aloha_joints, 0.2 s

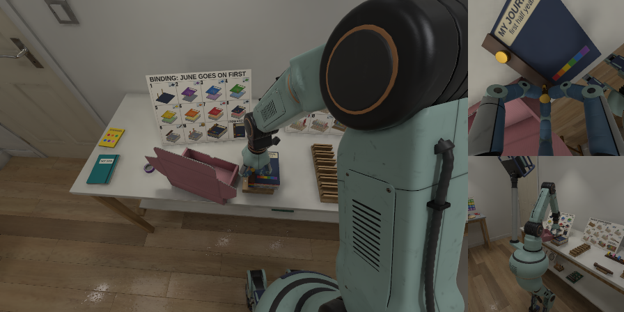R joints -18 26 117 -3 31 -166, 394 137 96, -1 1 -100, -99 -12 1, 13, tips 0 -16 132, 12 6 132, -13 7 132. Torso joints 287. Base. Head 0 56. Camera 42 209 726, 56 0 -83, -1 -100 0
[-0.315, 0.455, 2.042, -0.055, 0.539, -2.900, 0.09, 0.000, -0.016, 0.132, 0.012, 0.006, 0.132, -0.013, 0.007, 0.132, 0.287, 0.000, 0.000, 0.000, -0.007, 0.980]

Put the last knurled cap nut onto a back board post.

[-0.313, 0.479, 2.038, -0.057, 0.516, -2.900, 0.00, 0.000, -0.012, 0.130, 0.008, 0.005, 0.130, -0.008, 0.002, 0.129, 0.287, 0.000, 0.000, 0.000, -0.006, 0.979]
